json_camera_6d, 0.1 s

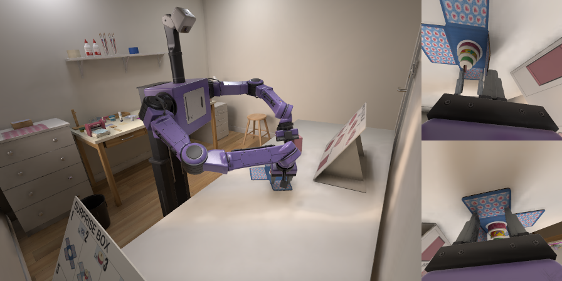R 308 173 925, 14 61 78, -99 5 14, 56. L 366 71 974, 12 99 -1, 97 -12 -18, 0. Camera 552, -9 -92 -37
{"right": {"position": [0.308, 0.173, 0.925], "rotation": [-0.052, 0.793, -0.607, -0.989, 0.046, 0.144], "gripper": 0.056}, "left": {"position": [0.366, 0.071, 0.974], "rotation": [0.185, -0.009, 0.983, 0.975, -0.125, -0.185], "gripper": 0.000}}

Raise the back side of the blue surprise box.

{"right": {"position": [0.309, 0.178, 0.927], "rotation": [-0.058, 0.793, -0.607, -0.988, 0.042, 0.149], "gripper": 0.056}, "left": {"position": [0.342, 0.077, 0.980], "rotation": [0.182, -0.012, 0.983, 0.976, -0.117, -0.182], "gripper": 0.000}}
